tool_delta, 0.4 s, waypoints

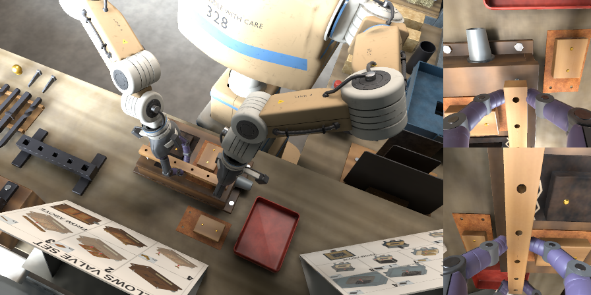R -69 871 430, 31 94 -14, 41 0 91, 17, tips 0 -16 145, 0 17 146. L 33 872 384, -13 99 5, -40 0 -92, 17, tips 0 16 145, 0 -18 146. Base. Camera 984, 3 87 49, 100 -4 0

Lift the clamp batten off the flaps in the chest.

R498500492500500500485t500529483i500457473 L499499490500500500485t500471483i500542473 B500500500
